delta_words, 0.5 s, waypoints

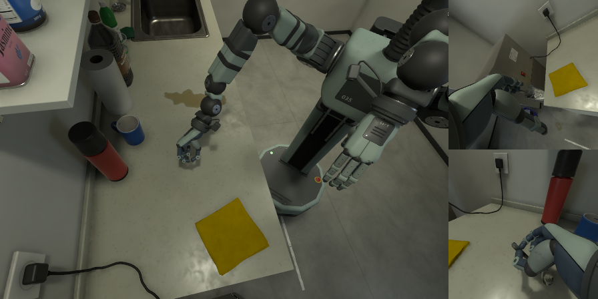R -70 673 325, 15 71 -69, -98 1 -21, 0, tips 15 28 91, 17 44 92, 5 37 57, -8 35 51. L 258 382 198, 0 100 0, 55 0 83, 81, tips 13 10 103, 18 -89 104, 3 -89 105, -11 -90 102. Camera 755, 6 87 49, 100 -7 0

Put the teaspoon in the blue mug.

R left 11 up 29 away 32 tipnear 25 tipright 5 open 1t500504498i500498499m500500500r500500500 L right 0 tipaway 0
